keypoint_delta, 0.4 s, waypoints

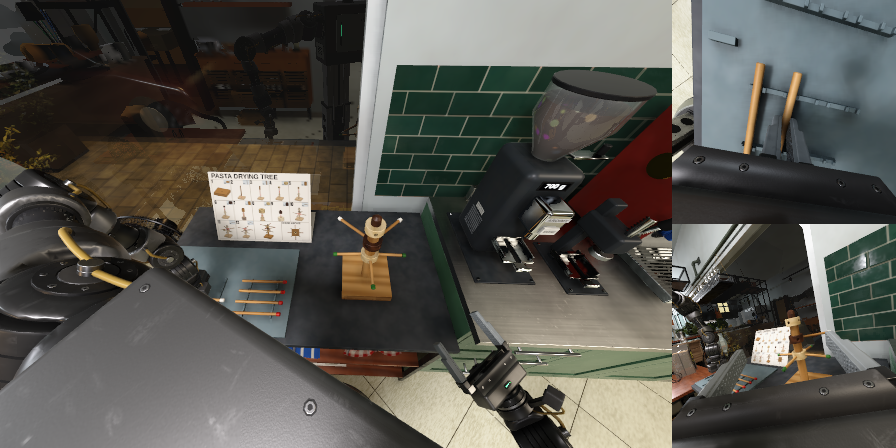R 267 517 144, -52 -24 82, 85 0 53, 110. L -472 782 328, -9 100 0, 3 0 100, 9. Base. Camera 1609, 0 75 66, 100 0 0

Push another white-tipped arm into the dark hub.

R500500500 L533465498500500492499500509 B500500500
